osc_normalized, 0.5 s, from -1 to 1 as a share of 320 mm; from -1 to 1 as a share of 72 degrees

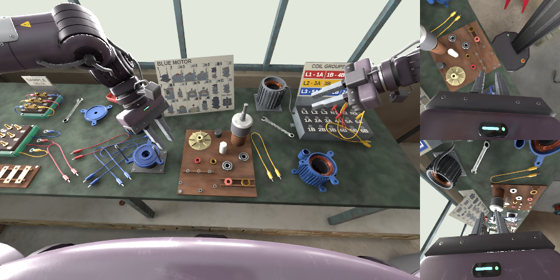R 510 -285 254, 28 61 -74, -96 10 -28, 24. L 395 134 199, -26 -39 -88, -84 55 0, 24. Base. Head 2 55. Camera 127 1 589, 58 2 -82, 4 -100 0

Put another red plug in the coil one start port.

[0.000, 0.001, 0.000, 0.000, 0.000, 0.000, 0.57, 0.000, 0.001, 0.000, 0.000, 0.000, 0.000, 0.57, -0.007, 0.483, 0.001, 0.000, 0.000]
